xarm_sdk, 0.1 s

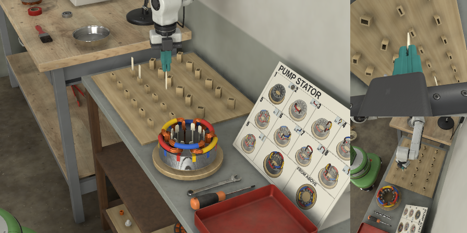R 656 -163 200, 0 1 -100, -92 39 1, 2. Base. Camera -132 -1470 1007, 44 71 -55, 84 -54 -1
arm.set_servo_cartesian([656.1, -163.1, 199.8, 179.7, 0.3, -113.2])
arm.set_gripper_position(17)
base.move(0.0, 0.0, 0.0)

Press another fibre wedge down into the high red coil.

arm.set_servo_cartesian([647.1, -229.4, 199.5, 180.2, 0.1, -121.2])
arm.set_gripper_position(0)
